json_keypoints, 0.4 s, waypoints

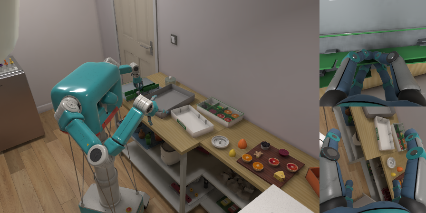R 425 -95 410, -4 77 -64, 100 3 -4, 126, tips 0 -73 123, 72 0 123, 0 72 123, -72 0 123. L 19 726 45, 9 13 -99, -8 99 12, 1, tips 0 7 122, 7 0 122, 0 -8 122, -8 0 122. Base. Camera 804 -1185 1172, -25 80 -54, 96 28 -3
{"right": {"points": [430.7, -187.8, 486.7, 352.3, -97.4, 413.1, 498.3, -93.5, 407.6], "thumb": [0.0, -72.6, 123.2], "index": [72.4, 0.0, 123.3], "middle": [0.0, 72.4, 123.3], "ring": [-72.4, 0.0, 123.3]}, "left": {"points": [8.0, 711.0, 163.5, 18.5, 736.4, 46.2, 20.1, 715.7, 43.8], "thumb": [0.0, 6.7, 122.1], "index": [7.0, 0.0, 122.0], "middle": [0.0, -7.6, 122.4], "ring": [-7.6, 0.0, 122.0]}, "base": [0.0, 0.0, 0.000]}

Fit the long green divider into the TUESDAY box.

{"left": {"points": [8.0, 710.2, 176.6, 18.3, 735.3, 59.3, 19.9, 715.5, 56.9], "thumb": [0.0, -15.9, 104.8], "index": [-22.8, 0.0, 96.2], "middle": [0.0, 24.4, 95.4], "ring": [23.2, 0.0, 96.2]}}
